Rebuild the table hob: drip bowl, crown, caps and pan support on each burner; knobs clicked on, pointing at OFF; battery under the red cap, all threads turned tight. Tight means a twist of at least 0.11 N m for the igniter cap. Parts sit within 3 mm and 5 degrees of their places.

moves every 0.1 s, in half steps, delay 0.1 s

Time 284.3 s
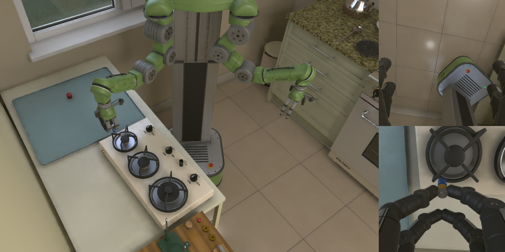C548 R415810520499600501563501422007t519490646i518513646m482504646r482495646e452775581 L648833579500600500428500431126t518574647i518426647m482426647r482574647e581794608

R602500457
R603500460498500499500
R604500463
R603498465
R603498465
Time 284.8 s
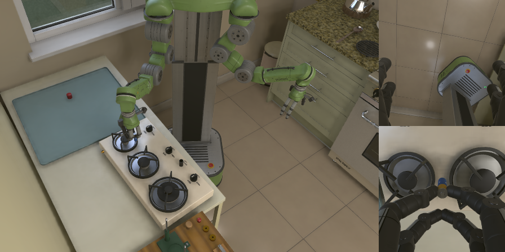C548 R442810507499600500563501422007t519490646i518513646m482504646r482495646e460775577 L648833579500600500428500431126t518574647i518426647m482426647r482574647e581794608

R602498462
R604500463
R603498465
R603500465
R600512465
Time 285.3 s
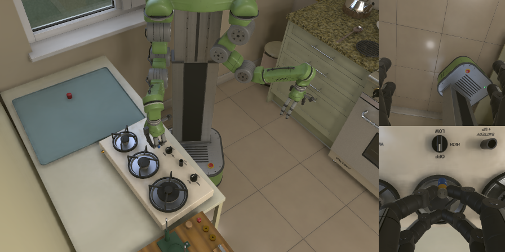C548 R470810497499600500563501422007t519490646i518513646m482504646r482495646e470775569 L648833579500600500428500431126t518574647i518426647m482426647r482574647e581794608

R593526466
R577540472
R558544478
R530528490
R507508499
